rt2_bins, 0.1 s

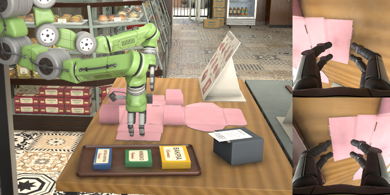R 527 -281 47, 1 34 -94, 0 94 34, 48, tips 18 -32 147, 18 32 146, -18 32 146, -18 -31 147. L 529 283 45, 0 -35 -94, 0 94 -35, 47, tips 18 32 147, 18 -32 147, -18 -32 147, -18 31 147. Base. Camera 651 -1790 571, -6 96 -27, 100 6 0

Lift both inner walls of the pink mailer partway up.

0 129 128 123 128 128 128 159 128 128 128 128 128 128 128 128 128 128 128 128 127 127 123 128 128 128 159 128 128 128 128 128 128 128 128 128 128 128 128 128 128 128
